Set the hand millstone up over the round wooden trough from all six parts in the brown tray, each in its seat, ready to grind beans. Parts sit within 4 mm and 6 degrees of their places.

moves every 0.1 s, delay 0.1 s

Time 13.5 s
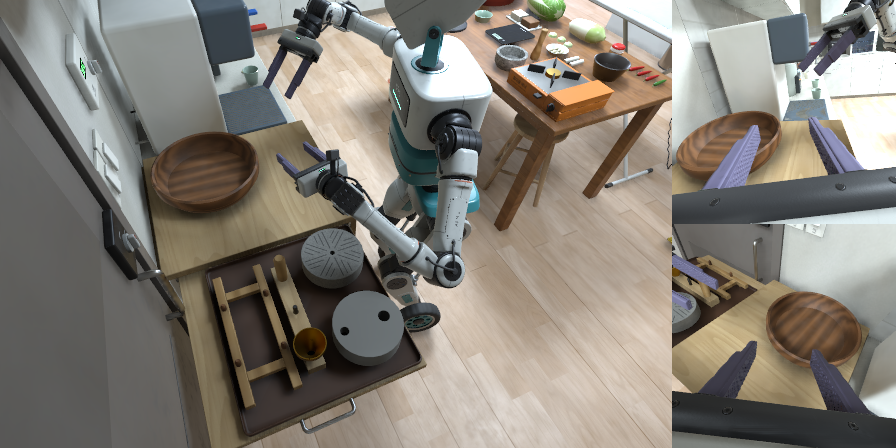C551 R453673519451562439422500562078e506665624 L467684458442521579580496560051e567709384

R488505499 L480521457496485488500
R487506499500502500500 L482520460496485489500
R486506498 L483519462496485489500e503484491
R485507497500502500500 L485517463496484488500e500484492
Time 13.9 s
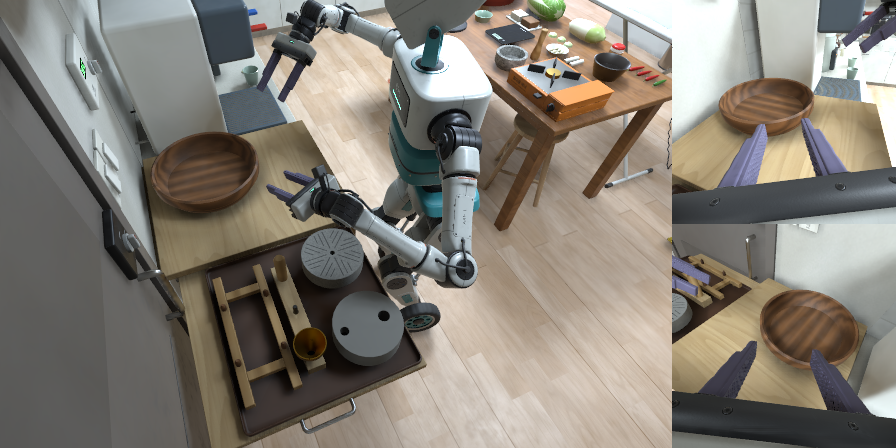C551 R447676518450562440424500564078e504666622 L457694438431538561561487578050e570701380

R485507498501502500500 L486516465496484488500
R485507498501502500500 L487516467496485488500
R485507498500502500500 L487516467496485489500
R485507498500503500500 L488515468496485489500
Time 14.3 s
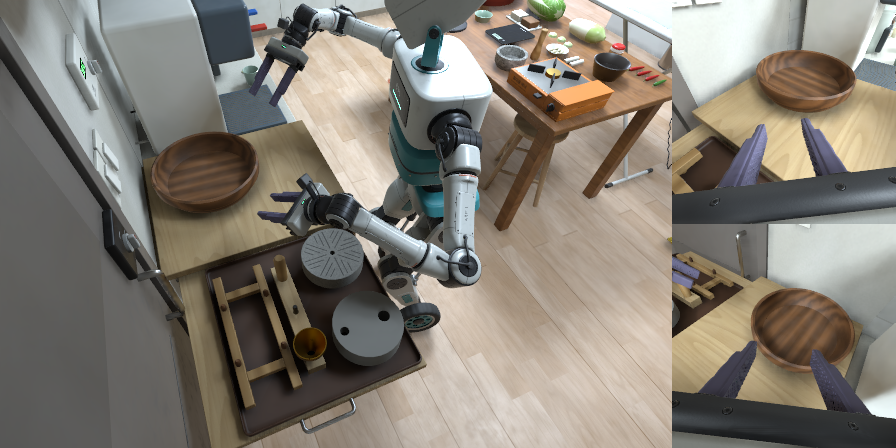C551 R441679517449563442425500566078e502667619 L452700424427552544542482589050e567695377

R486507497 L489515469496485489500
R485506498500502500500 L490514470496485488500
R485506498500502500500 L490514472496485488500
R487506498500502500500 L490513472496485489500
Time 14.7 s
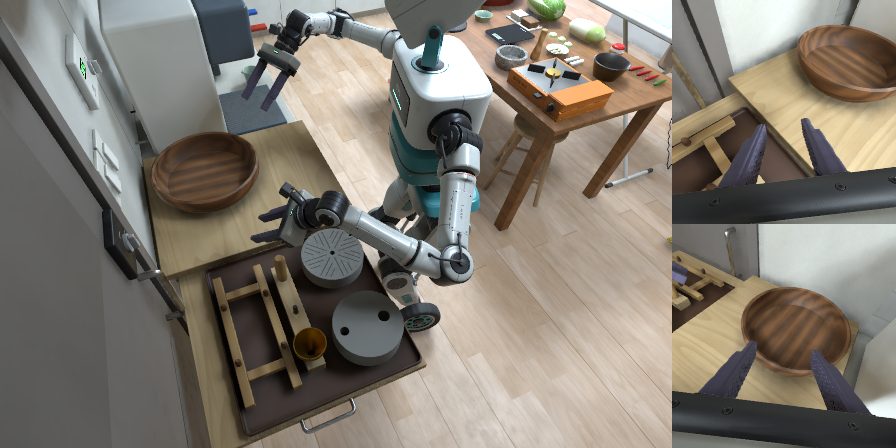C551 R435682516447563444427500569078e499669617 L447707411430567525518483597050e559693378

R487506498500502500500 L491513473496486489500
R489505498 L493512473496486488500
R490505499501501500500 L493512474496485488500
R491504500501502500500 L493512475496485489500
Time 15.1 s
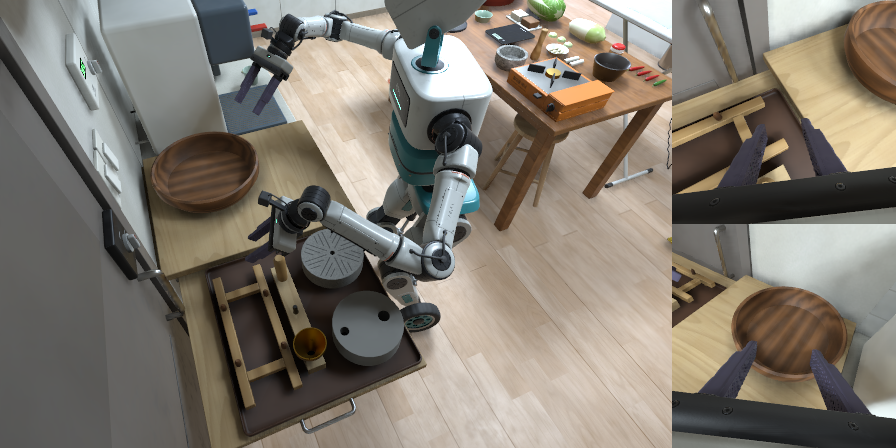C551 R429685515446564445429500570078e498670614 L443713398441581504490488599050e549692381

R492503499 L493511476496485489500
R494503498 L494510477496486489500
R494503499500501500500 L495509480496488490500
R495502500 L497507484497490493500
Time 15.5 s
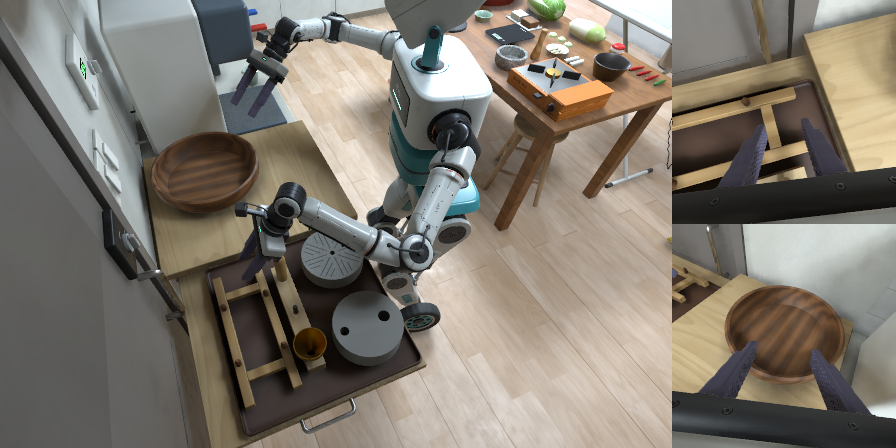C551 R426686515445564446430500571078e496670613 L440717389454588490471496596050e537690386

R496501500 L498505489498493495500
hold
L499501499
L500500499
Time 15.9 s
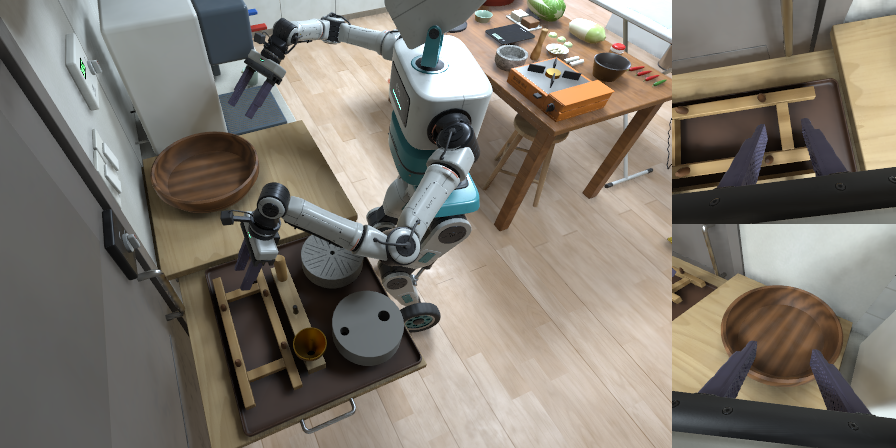C551 R425686515445564447430500572078e496670612 L440719385461591485463500593050e534689387

hold
hold
Le497506504
L500500500500499500500
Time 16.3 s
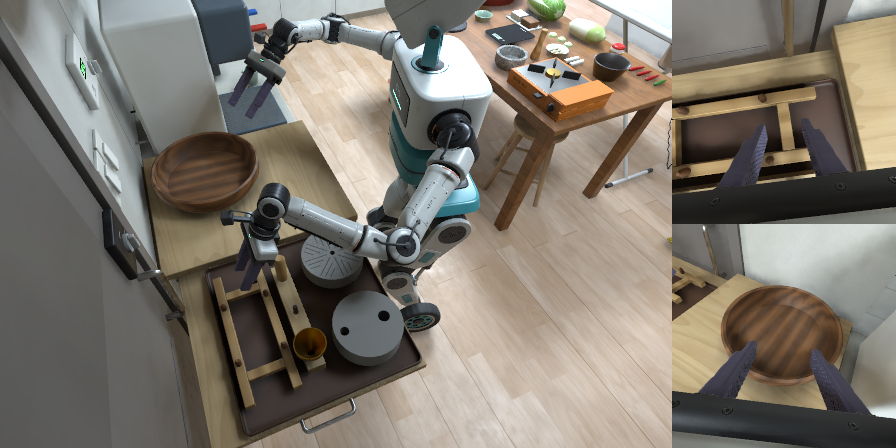C551 R425686515445564447431500572078e496670612 L440719385461591484463500593050e534690388

hold
R500500500
hold
hold
Re501493502
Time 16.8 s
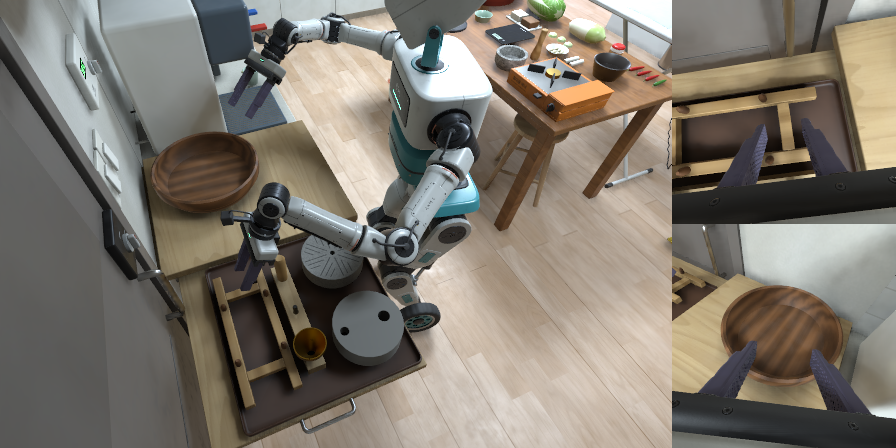C551 R425686515445564447431500572078e496670612 L440719385461591484462500593050e533690388

Re502485504
Re504480505 Le500500500
R500500500e505478506
Re505478505
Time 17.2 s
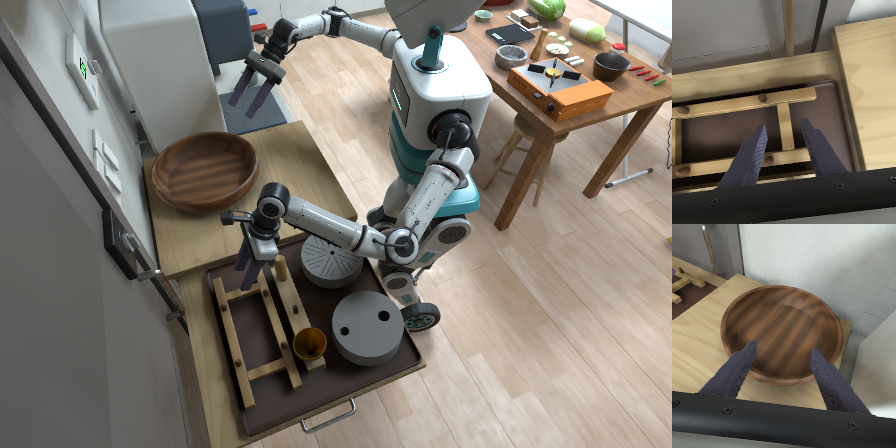C551 R425686515445564447431500572078e498662614 L440719385461591484462500593050e533690388

Re505479504
Re505479503
Re504482501
hold
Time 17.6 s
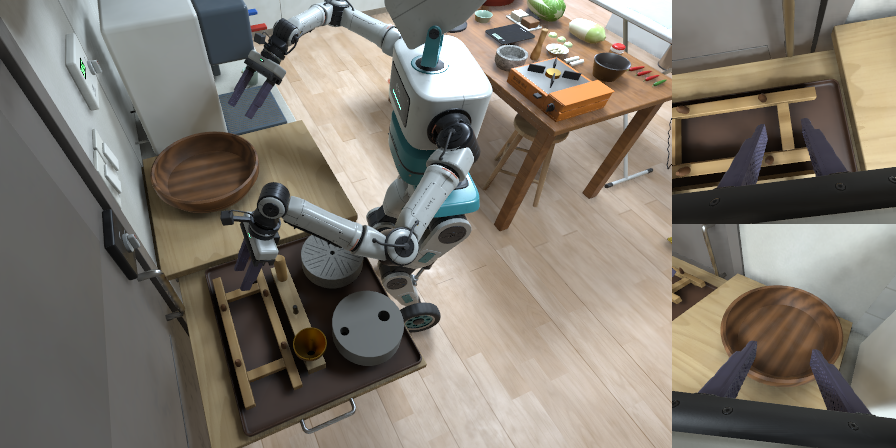C551 R425686515445564447431500572078e500654615 L440719385461591484462500593050e533690388

R500500500
hold
hold
L498506499
L495513498
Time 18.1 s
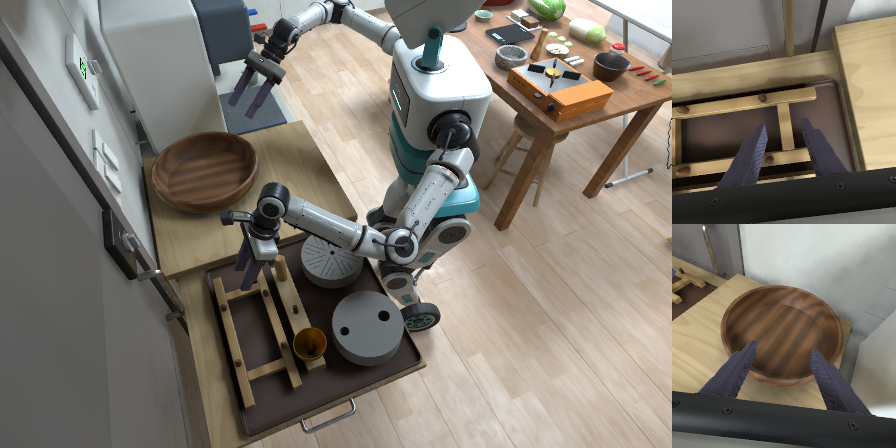C551 R425686515445564447430500572078e500653615 L439721384461591484462500593050e533691388

L491521497
L489526496
L488529495
L488528495
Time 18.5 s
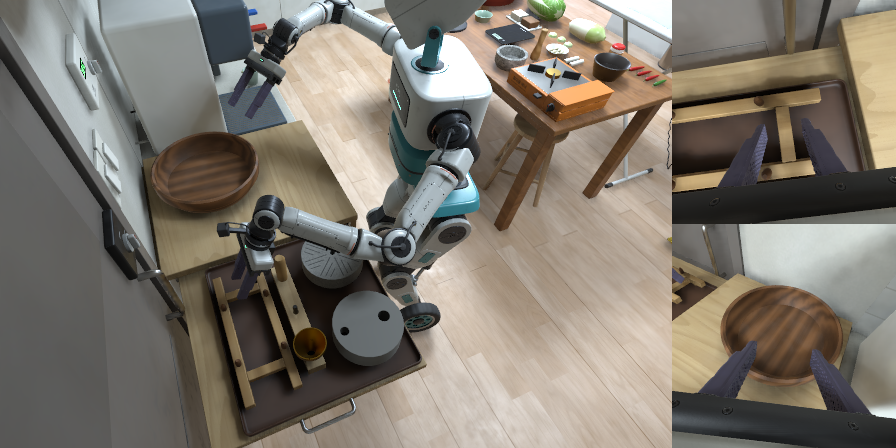C551 R425686515445564447430500572078e500653615 L435730383461591484462500593050e532693391

L490523496
L493516498
L497508499
Le500505503
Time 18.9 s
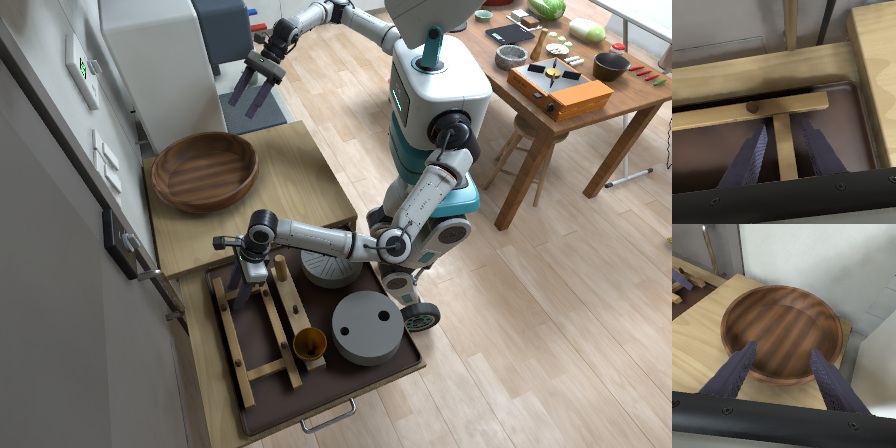C551 R425686515445564447430500572078e500653615 L432738382461591484462500593050e531695392

hold
L500500500500500500460
L500500500500500500460
L500500500500500500460
hold
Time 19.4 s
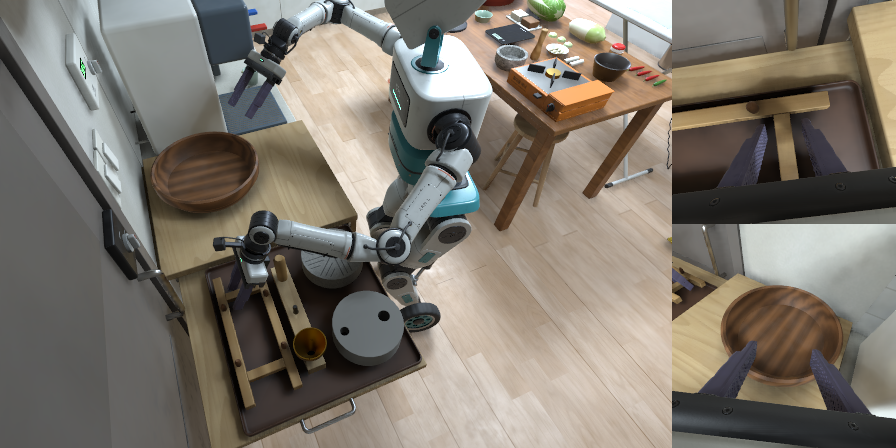C551 R425686515445564447430500572078e500653615 L432738382461591484462500593050e531696393

L500500500500500500460
L500500500500500500477
hold
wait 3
L497491499
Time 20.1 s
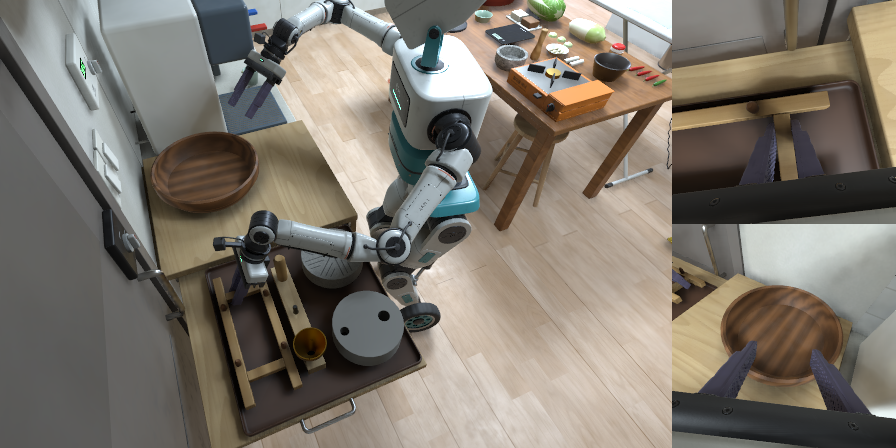C551 R425686515445564447430500572078e500653615 L432738382461591484462500593021e531696393

R501500500 L495482498
R502500501 L493472499
L491466504
R502500501 L492465517498502499500
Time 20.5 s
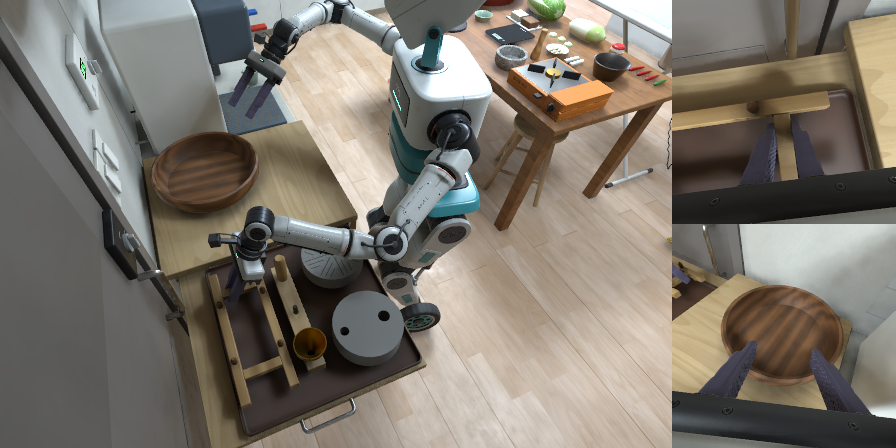C551 R425686515445564447430500572078e500653616 L429728382461591485462499593021e526691394

R503500501 L494469531498503499500
R503500502 L496474542498504500500
R503499501 L498478548499506500500
R503500501 L498481550500508500500
